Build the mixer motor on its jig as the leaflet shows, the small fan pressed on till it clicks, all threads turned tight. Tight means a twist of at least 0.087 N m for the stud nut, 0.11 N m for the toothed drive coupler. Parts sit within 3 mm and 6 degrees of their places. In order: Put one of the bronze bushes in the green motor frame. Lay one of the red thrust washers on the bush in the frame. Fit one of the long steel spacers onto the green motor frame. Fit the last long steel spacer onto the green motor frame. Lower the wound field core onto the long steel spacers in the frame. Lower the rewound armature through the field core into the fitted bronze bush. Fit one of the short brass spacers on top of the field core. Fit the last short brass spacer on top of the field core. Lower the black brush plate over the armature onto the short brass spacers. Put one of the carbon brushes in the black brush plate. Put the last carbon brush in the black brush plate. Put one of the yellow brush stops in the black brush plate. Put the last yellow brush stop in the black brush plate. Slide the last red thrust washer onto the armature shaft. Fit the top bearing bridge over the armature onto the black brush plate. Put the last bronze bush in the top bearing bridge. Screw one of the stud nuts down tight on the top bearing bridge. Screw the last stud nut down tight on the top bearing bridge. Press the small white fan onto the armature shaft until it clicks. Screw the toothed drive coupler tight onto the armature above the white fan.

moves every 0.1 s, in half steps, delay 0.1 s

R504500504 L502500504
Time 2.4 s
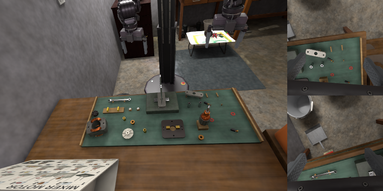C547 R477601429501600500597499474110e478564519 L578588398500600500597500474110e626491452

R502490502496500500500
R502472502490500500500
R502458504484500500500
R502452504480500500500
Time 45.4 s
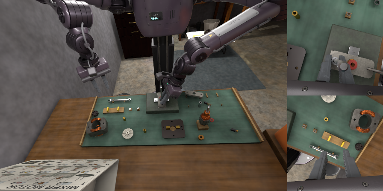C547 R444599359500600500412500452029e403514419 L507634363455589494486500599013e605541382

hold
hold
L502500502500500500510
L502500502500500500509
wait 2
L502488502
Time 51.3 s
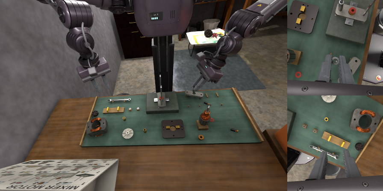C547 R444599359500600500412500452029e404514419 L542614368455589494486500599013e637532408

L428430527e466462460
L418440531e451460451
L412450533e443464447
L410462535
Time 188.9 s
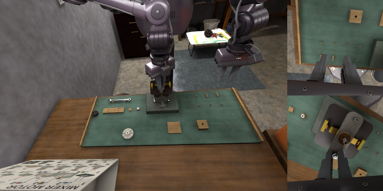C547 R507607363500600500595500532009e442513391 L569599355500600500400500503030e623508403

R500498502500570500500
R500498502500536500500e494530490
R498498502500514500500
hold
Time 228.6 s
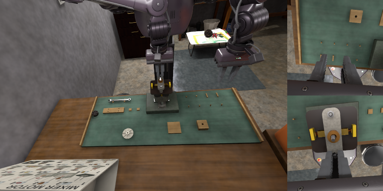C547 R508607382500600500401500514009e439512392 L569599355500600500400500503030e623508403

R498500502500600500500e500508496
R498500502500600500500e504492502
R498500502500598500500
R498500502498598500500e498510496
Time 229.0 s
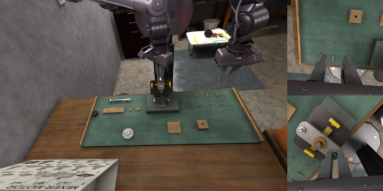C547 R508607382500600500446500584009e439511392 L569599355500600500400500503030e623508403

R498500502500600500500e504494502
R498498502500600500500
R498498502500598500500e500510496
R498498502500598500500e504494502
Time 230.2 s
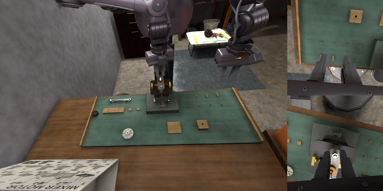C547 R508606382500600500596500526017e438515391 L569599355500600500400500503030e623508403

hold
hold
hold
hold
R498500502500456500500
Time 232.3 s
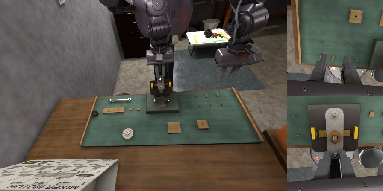C547 R508607381500600500401500487017e446498398 L569599355500600500400500503030e623508403

R498498504500398498500
R498498504500398498500e516478514
R498500502500398500500
R498500502500398500500
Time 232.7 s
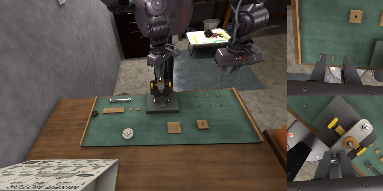C547 R508607382500600500440500420017e449493401 L569599355500600500400500503030e623508403

R500500502500398498500e518482516
R498498502500398498500
R498498502500398500500
R498500502500400500500
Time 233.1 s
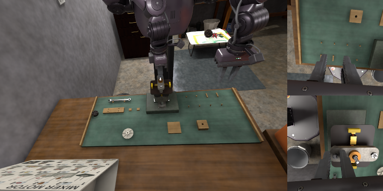C547 R508607382500600500524500403017e454487406 L569599355500600500400500503030e623508403

R498500502500404500490e526482516
R498498502500432500500
R498498502500464500500
R498500502500486500500
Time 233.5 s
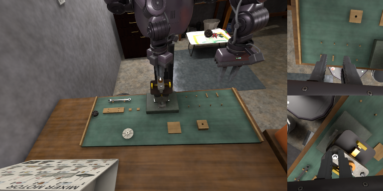C547 R508607382500600500570500429010e458484408 L569599355500600500400500503030e623508403

hold
R498500502500500500497
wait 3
R498500502500544500500
R498500502500586500500
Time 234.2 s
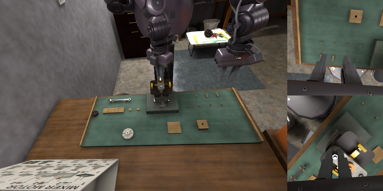C547 R508607382500600500568500426009e457485408 L569599355500600500400500503030e623508403

R498500502500598500500
R498500502498600500500e482518482
R498500502498600500500
R498500502500600500500
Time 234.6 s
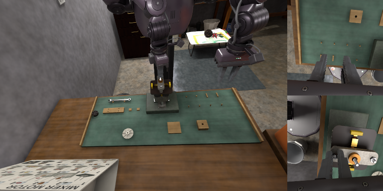C547 R508607382500600500498500400009e452489404 L569599355500600500400500503030e623508403

R498500502500600500500e484522482
R498500502500598500500
R498500502500598500500
R498500502498600500500e486520486
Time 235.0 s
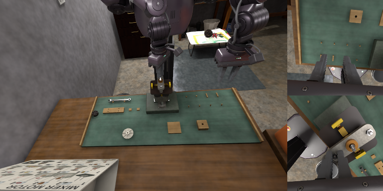C547 R508607382500600500429500430009e448494400 L569599355500600500400500503030e623508403

R498498502498600500500
R498498502500598500500
R498498502500600500500e488522486
R498498502498600500500
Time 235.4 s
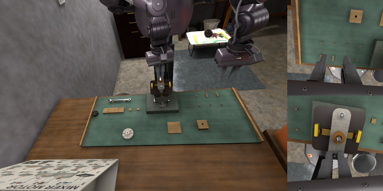C547 R508607382500600500401500489009e446498398 L569599355500600500400500503030e623508403

R498498502498600500500
R498498502500598500500e490520490
R498498502500598500500
R498498502500600500500
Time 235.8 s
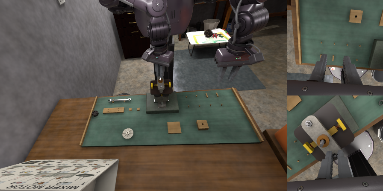C547 R508607382500600500428500569009e442504395 L569599355500600500400500503030e623508403

R498498502500600500500e492520490
R500498502500600500500
R500498502500600500500
R500498502498598500500e494518492
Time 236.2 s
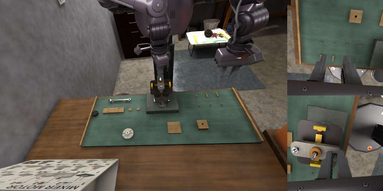C547 R508607382500600500497500600009e440509393 L569599355500600500400500503030e623508403

R500498502498598500500
R500498502500600500500
R500498502500600498500e494520494
R500498502500594498508
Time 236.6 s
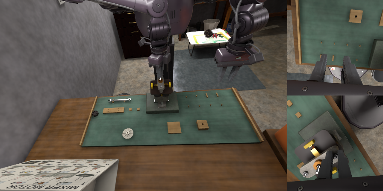C547 R508607382499600500560500580009e439512392 L569599355500600500400500503030e623508403

R498498502500566500500
R498498502500534500500
R498498502500514500500
hold
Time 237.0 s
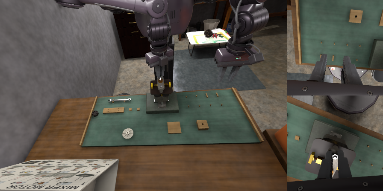C547 R508607382500600500592500540015e438515391 L569599355500600500400500503030e623508403

hold
hold
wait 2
R500500502498456500500e504486504
R500500502500412500500
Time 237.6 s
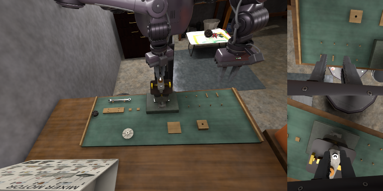C547 R508607382500600500592500538017e438515391 L569599355500600500400500503030e623508403

R498498502500398500500
R498498502500398500500e504480506
R498498502500398500500
R498498504500398500500e508478508
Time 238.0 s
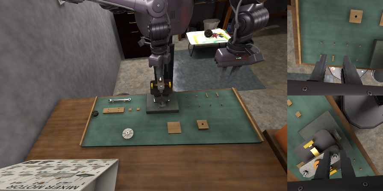C547 R508607381500600500534500594017e440510393 L569599355500600500400500503030e623508403

R498498502500398500500
R498498502500398500500
R498500502500398500500e508480508
R498500502500398498500
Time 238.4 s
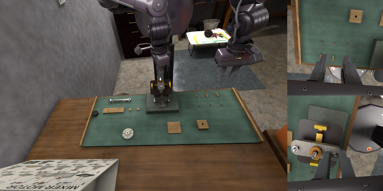C547 R508607382500600500457500590017e442505395 L569599355500600500400500503030e623508403

R498498502500398500500e510478510
R498498502500398500500
R498498502500398500500e512478512
R498498502500398500500
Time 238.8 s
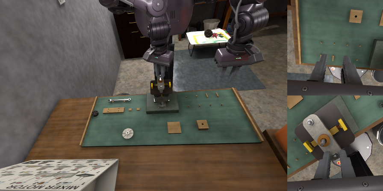C547 R508607382500600500405500532017e445500397 L569599355500600500400500503030e623508403

R498498502500398500500
R498500504500398500500e514478512
R498500502500398498500
R498498502500398500500
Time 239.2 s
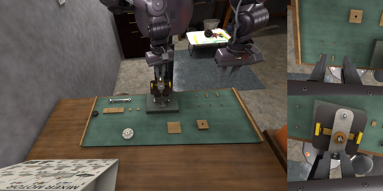C547 R508607382500600500410499455017e447495400 L569599355500600500400500503030e623508403

R498498502500398500500e520478514
R498498502500398500500
R498498502500398500500
R498500502500400500500e520480514
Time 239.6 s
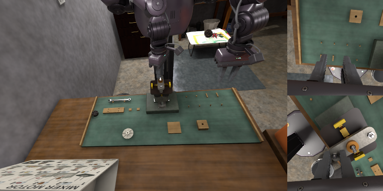C547 R508607382500600500469500405017e452490403 L569599355500600500400500503030e623508403

R498500502500398500500
R498498502500398500500
R498498502502398500500e522482518
R498498502502404500490
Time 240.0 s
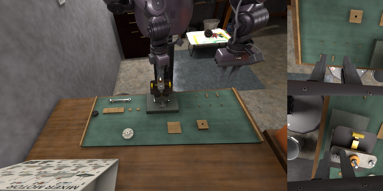C547 R508607382500600499537500407017e455487406 L569599355500600500400500503030e623508403

R498498502500434500500
R498500502500464498500
hold
R498500502500496500500
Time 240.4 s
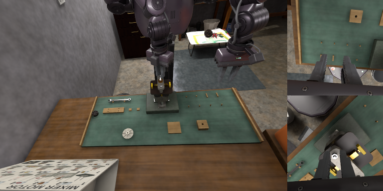C547 R508607381500600500579500438014e458484409 L569599355500600500400500503030e623508403

R498498502
hold
R498498502500502500497
hold
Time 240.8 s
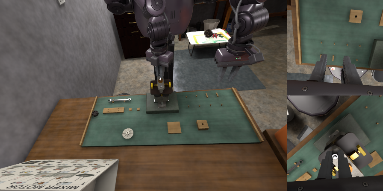C547 R508607382500600500580500440009e458484409 L569599355500600500400500503030e623508403

hold
R498498502498544500500
R498498502498588500500
R498498502500600500500e482518480
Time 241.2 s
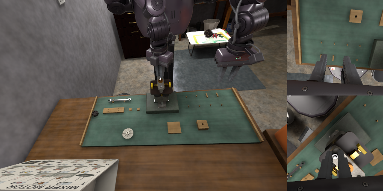C547 R508607382500600500570500429009e458485408 L569599355500600500400500503030e623508403

R498498502500602500500
R500498502500602500500
R500498502500602498500e482522482
R500498502498602498500
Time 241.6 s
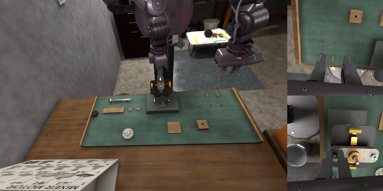C547 R508607382499600500499500400009e453489404 L569599355500600500400500503030e623508403

R498498502498602500500
R498498502500602500500
R498498502500602500500e486522486
R498498502500602500500
